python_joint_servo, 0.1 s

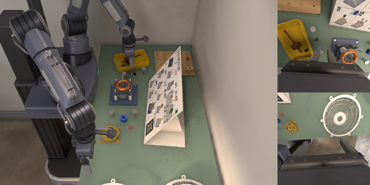R joints 21 1 -37 101 -11 62 -54, 231 -541 256, 0 0 -100, 0 -100 0, 110. L joints -54 38 -41 125 8 27 11, 361 106 130, 8 0 -100, -1 -100 0, 23. Torso joints 580. Base. Camera 402 -1026 1086, 0 69 -73, 100 0 0
right.servo_j([0.361, 0.020, -0.642, 1.758, -0.197, 1.078, -0.934])
right.gripper.move(0.110)
left.servo_j([-0.944, 0.661, -0.717, 2.187, 0.133, 0.463, 0.190])
left.gripper.move(0.023)
torso.move(0.580)
base.move(0.000, 0.000, 0.000)

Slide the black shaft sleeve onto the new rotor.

right.servo_j([0.362, 0.021, -0.643, 1.757, -0.197, 1.078, -0.935])
left.servo_j([-0.695, 0.747, -0.622, 2.148, 0.145, 0.396, 0.053])
